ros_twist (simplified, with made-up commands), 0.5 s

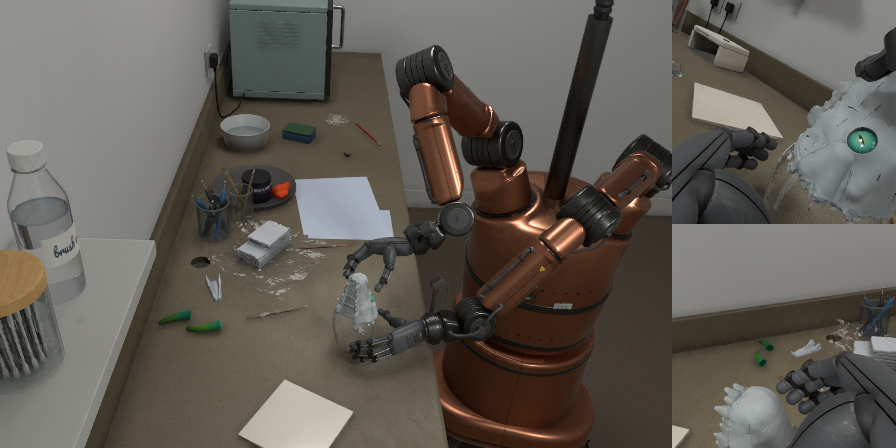R 494 -379 151, 75 -28 -60, -35 -94 1, 58, tips 13 5 105, 18 74 106, 3 75 105, -10 75 102. L 517 -362 46, -25 -94 -24, -97 26 0, 81, tips 13 21 98, 18 -99 98, 3 -100 99, -11 -100 96. Camera 1496 -216 957, -81 -18 -56, -25 97 4

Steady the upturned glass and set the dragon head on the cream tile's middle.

right_twist: {linear: {x: 0.027, y: -0.011, z: -0.022}, angular: {x: 0.00, y: 0.00, z: 0.00}}
right_gripper: {position: 0.058}
right_thumb: {thumb_x: 0.000, thumb_y: 0.000, thumb_z: 0.000}
right_index: {index_x: 0.000, index_y: 0.000, index_z: 0.000}
right_middle: {middle_x: 0.000, middle_y: 0.000, middle_z: 0.000}
right_ring: {ring_x: 0.000, ring_y: 0.000, ring_z: 0.000}
left_twist: {linear: {x: -0.005, y: -0.027, z: -0.006}, angular: {x: 0.00, y: 0.00, z: 0.00}}
left_gripper: {position: 0.081}
left_thumb: {thumb_x: 0.000, thumb_y: -0.024, thumb_z: 0.013}
left_index: {index_x: -0.001, index_y: 0.030, index_z: 0.014}
left_middle: {middle_x: 0.000, middle_y: 0.026, middle_z: 0.013}
left_ring: {ring_x: 0.000, ring_y: 0.025, ring_z: 0.012}
